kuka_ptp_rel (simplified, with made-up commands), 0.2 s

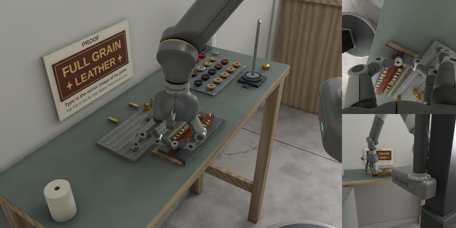R joints -27 25 -10 117 -5 40 -1, 527 148 36, 6 0 -100, 100 6 6, 18, tips 0 -23 158, 30 101 173, 0 18 161, -30 100 173. Torso joints 803. Base. Camera 333 833 631, 23 -79 -57, -97 -26 -3

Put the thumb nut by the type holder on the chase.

PTP_REL {A1 0.04, A2 0.39, A3 0.07, A4 -0.26, A5 0.11, A6 -0.14, A7 0.03}
GRIP(3.8)
